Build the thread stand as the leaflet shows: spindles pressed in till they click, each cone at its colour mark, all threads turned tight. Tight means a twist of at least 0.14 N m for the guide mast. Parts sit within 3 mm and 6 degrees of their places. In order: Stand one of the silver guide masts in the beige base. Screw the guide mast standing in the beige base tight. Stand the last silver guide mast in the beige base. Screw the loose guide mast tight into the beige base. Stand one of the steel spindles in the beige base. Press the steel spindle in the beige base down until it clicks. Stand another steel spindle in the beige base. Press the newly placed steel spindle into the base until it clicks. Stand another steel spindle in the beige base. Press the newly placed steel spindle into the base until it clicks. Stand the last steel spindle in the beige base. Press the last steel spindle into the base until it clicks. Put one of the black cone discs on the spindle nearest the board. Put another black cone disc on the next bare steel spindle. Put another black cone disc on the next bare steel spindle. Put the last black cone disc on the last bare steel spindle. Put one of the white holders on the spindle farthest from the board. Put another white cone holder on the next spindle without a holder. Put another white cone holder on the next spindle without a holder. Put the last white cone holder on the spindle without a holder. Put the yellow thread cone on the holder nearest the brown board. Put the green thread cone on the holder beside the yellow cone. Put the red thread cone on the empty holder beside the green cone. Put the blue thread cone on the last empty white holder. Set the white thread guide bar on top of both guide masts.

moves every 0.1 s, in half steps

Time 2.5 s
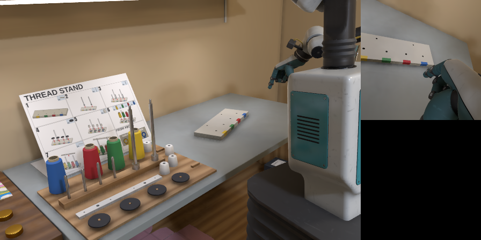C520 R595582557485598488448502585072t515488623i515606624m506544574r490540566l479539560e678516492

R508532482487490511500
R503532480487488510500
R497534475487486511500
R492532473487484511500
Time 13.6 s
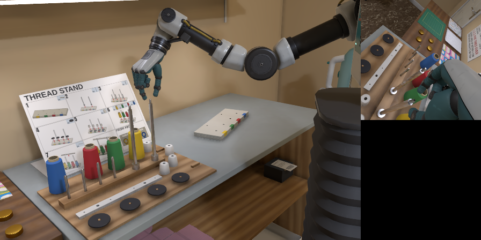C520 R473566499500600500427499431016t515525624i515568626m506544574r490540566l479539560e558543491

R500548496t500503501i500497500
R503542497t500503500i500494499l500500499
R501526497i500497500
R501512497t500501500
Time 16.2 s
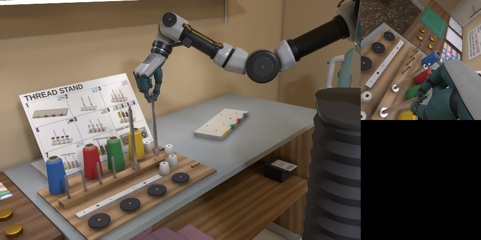C520 R475567501500600500427499431000t515535624i517556626m506544563r490541557l478541551e560545491

R534460553
R543464567
R550472579r500502499
R555482586
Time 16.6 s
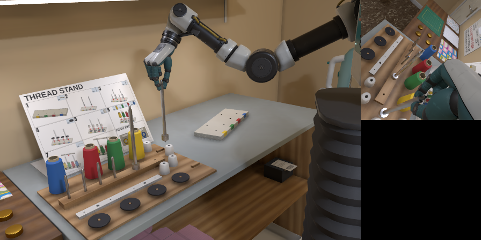C520 R483562515499600500427499431001t515535624i517556626m506545562r490543556l478542551e562546500

R556490590
R557496592
R558500589
R559504591
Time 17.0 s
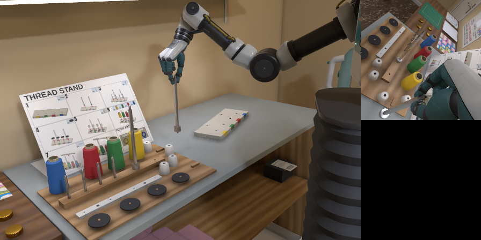C520 R494562533499600500427499431001t515535624i517556626m506545562r490543556l478542551e569549514

R561506590
R561508590
R562510588
R560508588
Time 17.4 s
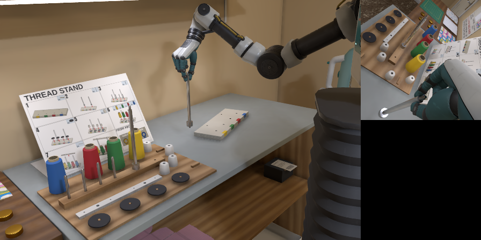C520 R505564552499600500427499431001t515535624i517556626m506545562r490543556l478542551e579549528

R560510584
R558510578t503516495
R553510570
R548510563
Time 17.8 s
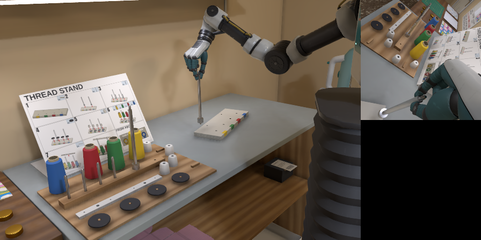C520 R516567567500600499427499431001t516535624i517557626m506545562r490543556l478542551e588547539

R542510552
R534510545502500499500
R528508532
R519504522
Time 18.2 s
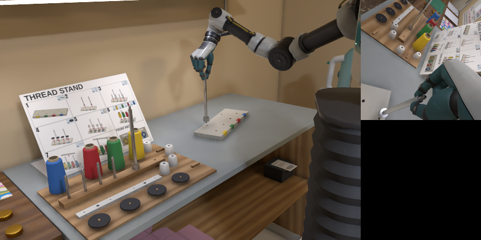C520 R522570576500600500427500431001t516535625i517557626m506545562r490543556l478542551e593545543

R514502514
R509500507
R508498503
hold
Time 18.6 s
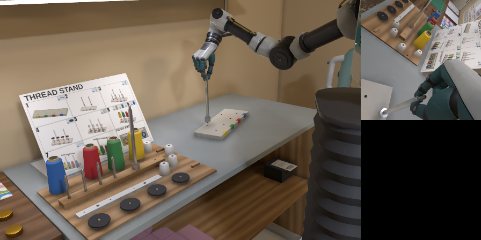C520 R524571578500600500427500431001t516535625i517557626m506545562r490543556l478542551e594544545

R504498499
hold
hold
R500494496
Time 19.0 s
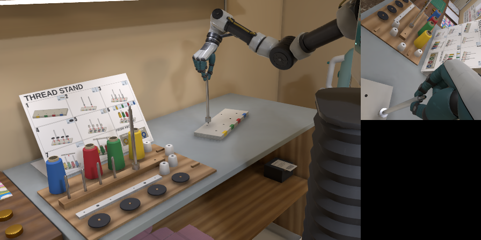C520 R524571578500600500427500431001t516535625i517557626m506545562r490543556l478542551e594544545

hold
hold
hold
hold
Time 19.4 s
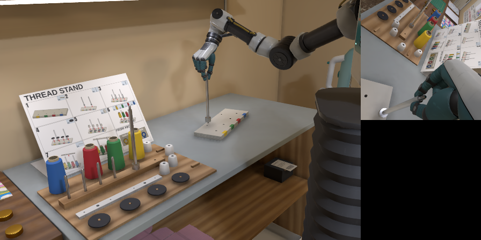C520 R524571578500600500427500431001t516535625i517557626m506545562r490543556l478542551e594544545

R500496496
R500498496
R500498496
R499498496
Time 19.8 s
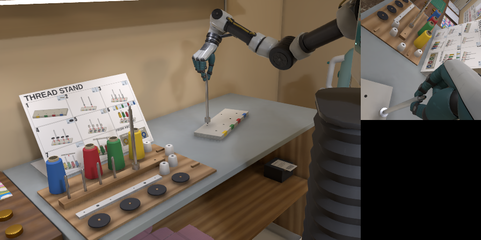C520 R524571578500600500427500431001t516535625i517557626m506545562r490543556l478542551e594544544

R498498494
R498498494
R500498496
R500498496
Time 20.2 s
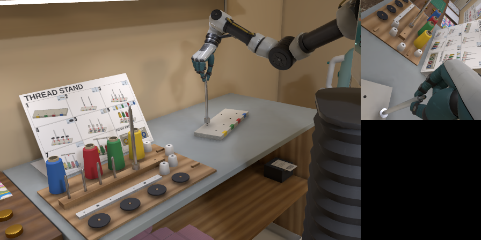C520 R523572578500600500427500431001t516535625i517557626m506545562r490543556l478542551e593544544

hold
hold
hold
hold
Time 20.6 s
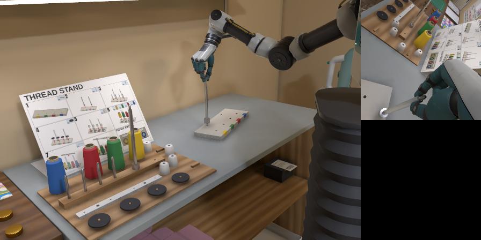C520 R523572578500600500427500431001t516535625i517557626m506545562r490543556l478542551e593545544

hold
hold
hold
hold
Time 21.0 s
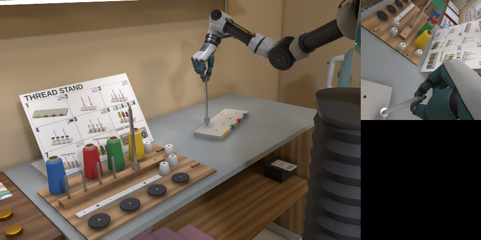C520 R523572578500600500427500431001t516535625i517557626m506545562r490543556l478542551e593545544

hold
hold
hold
R501496497
Rt504515495
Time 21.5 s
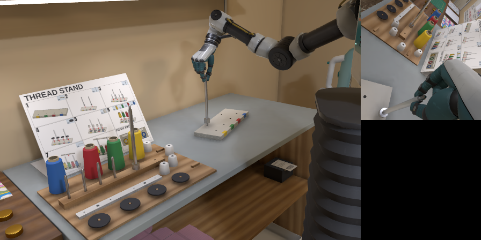C520 R523572578500600500427500431001t516535625i517557626m506545562r490543556l478542551e593545544

R501498497
R501498497
R501500497
Rt500516495i501486495
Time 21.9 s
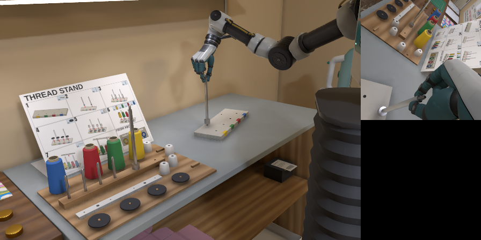C520 R523573578500600500427500431001t518535625i517556626m506545562r490543556l478542551e593544544

R501500497
R503502497
R503504497
R503502497
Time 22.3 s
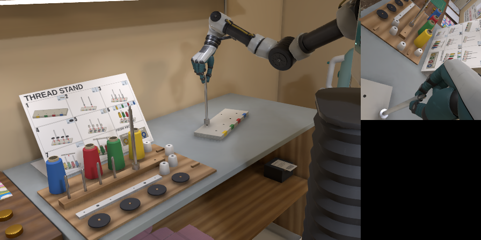C520 R523573578500600500427500431000t518536625i516557626m506545562r490543556l478542551e593545544

R503502497
Rt499514495
R501502497
hold
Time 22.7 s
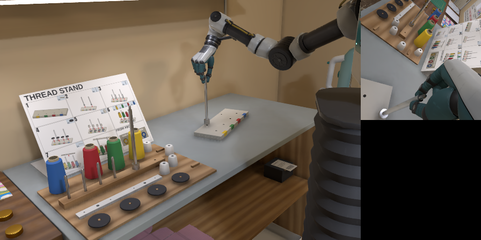C520 R523573578500600500427500431000t518536624i516558626m506545562r490543556l478542551e593545544

hold
R502498495
R502494495
R503492497t498514495i503484494
R503490497
R503488497
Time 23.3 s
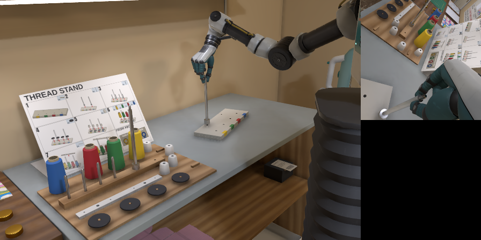C520 R523573578500600500427500431000t516536624i516558626m506545562r490543556l478542551e593545544

R502486495
hold
R501492497
hold
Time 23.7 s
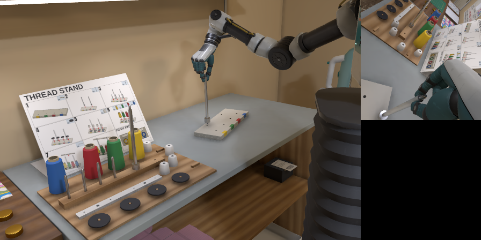C520 R523572578500600500427500431000t515536624i516558626m506545562r490543556l478542551e593544544

hold
hold
hold
hold
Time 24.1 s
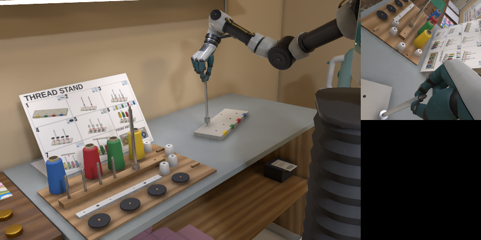C520 R523572578500600500427500431000t515536624i516558626m506545562r490543556l478542551e593544544

hold
hold
hold
hold
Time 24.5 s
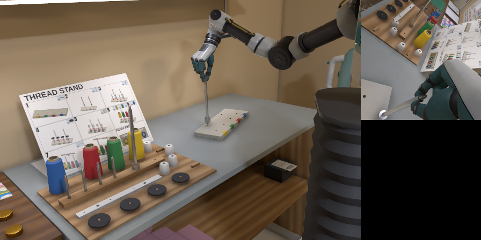C520 R523572578500600500427500431000t515536624i516558626m506545562r490543556l478542551e593544544

hold
hold
hold
R502496495
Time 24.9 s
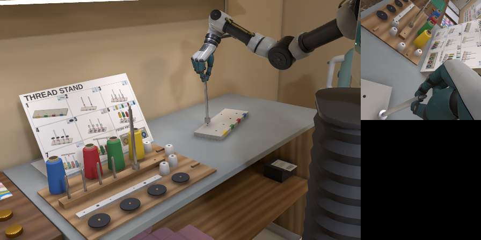C520 R523572578500600500427500431000t515536624i516558626m506545562r490543556l478542551e593544544

R500496494
R500498494
R499498492
hold
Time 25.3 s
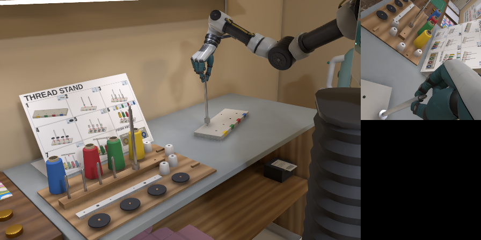C520 R522572578500600500427500431000t515536624i516558626m506545562r490543556l478542551e593545544

R499498492
hold
R500498494
hold
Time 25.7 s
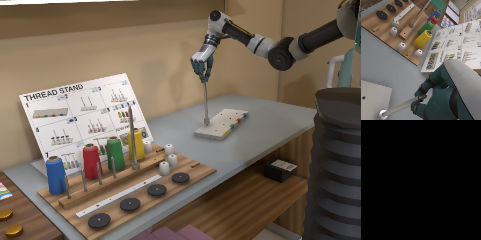C520 R522573577500600500427500431000t515536624i516558626m506545562r490543556l478542551e593545543

R502500495t501513495
R502502495
R502504495
R503502497
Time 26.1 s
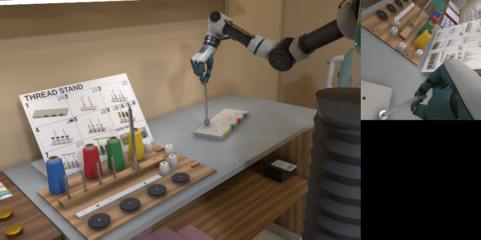C520 R522574577500600500427500431001t515536624i516557626m506545562r490543556l478542551e593546543

R503500497
hold
hold
Rt502519494
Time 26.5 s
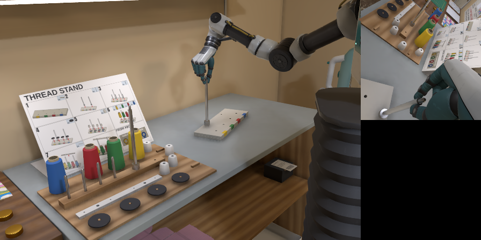C520 R523575577500600500427500432003t514531625i517553625m506545562r490543556l478542551e593546543

hold
R497494493
R500494496
R504494499
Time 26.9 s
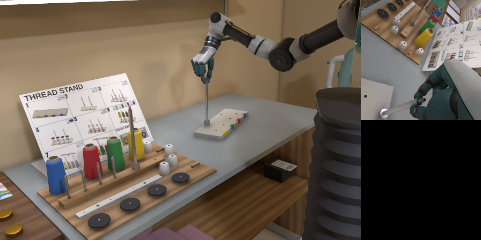C520 R523575577500600500427500431003t514531625i517553625m506545562r490543556l478542551e593546543

R506496500
R507496502
R510496503
R508496503500522500500
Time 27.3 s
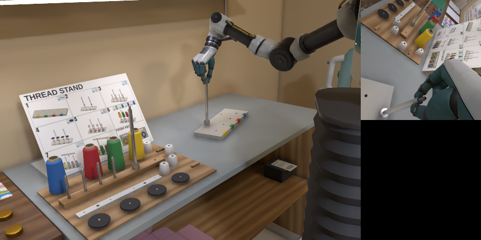C520 R523575578500600500427500432001t514534624i517555625m506545562r490543556l478542551e594546544

R507498502500558500500
R507498502500590500500t502515496
R506496500500606500500
R506496500500610500500
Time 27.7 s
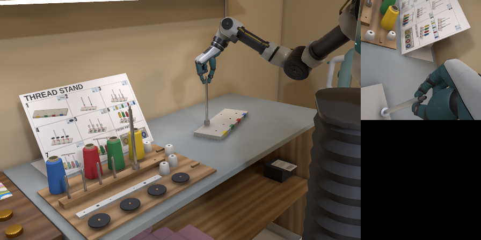C520 R524574578500600500401500484000t513535624i517557626m506545562r490543556l478542551e607554544

R504498500502614499500
R504498499502618499500t505513496
R504498499502622499500
R506496498502620499500
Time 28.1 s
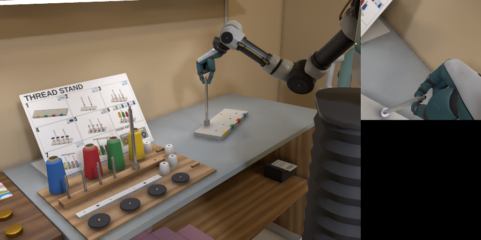C520 R524575579500600499419500559001t514535625i517556626m506545562r490543556l478542551e607565534

R506496498502620499500
R505498496501620497500
R505496496501622497500
R502496495501612497500
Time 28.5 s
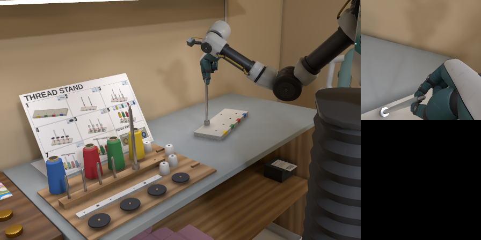C520 R524575579499600499487501599001t515535625i517556626m506545562r490543556l478542551e590567519

R502496495502576499500
R503496497502534499500
hold
R503496497
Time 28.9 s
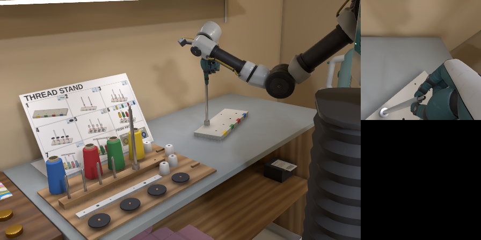C520 R524575578500600500511500599001t515535625i517556625m506545562r490543556l478542551e583563515

hold
R500500496500496500500t501507498i501492497
R500504496500494500500t499500500i500499500
R500506496500492500500t500498500i500502500
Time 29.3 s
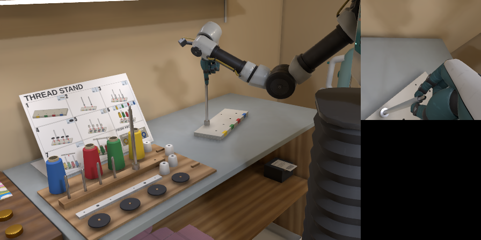C520 R524575578500600500509500600002t514534625i517557626m506545562r490543556l478542551e583563515

R501506497499492498500t501496500i500504500
R499502498500470500500t501493499i499507499m500500502r500499502l500499501
R500496500500432500500t501496499i499507499m500497504r500497503l501497503
R502496499500400500500i499504500m500500505r500499505l500499504
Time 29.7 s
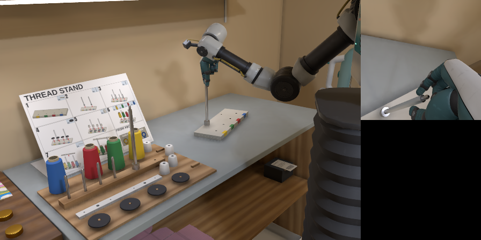C520 R524576578501600500479500598010t515528624i516564625m506543565r490541558l478540553e587566517

R502494499500388500500t500501500m500498505r500499503l500499503
R501494497499386503500m500500507r500500502l500501504
R499494496499382503500r500499505l501499504
R500494496498384501500m500501504l501499504
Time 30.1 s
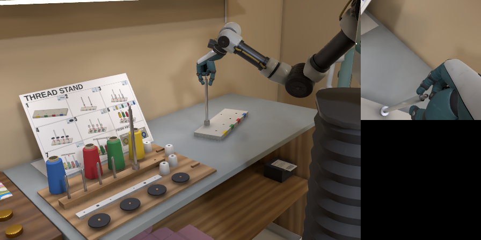C520 R524576579501600500417501555010t515529624i516565625m506543573r490540563l479539558e604567530

R499494496498384501500r500499503
R499494496499386503500r500500502
R499494496499388503500m500500501
R501494497499390503500t500504500i500495500
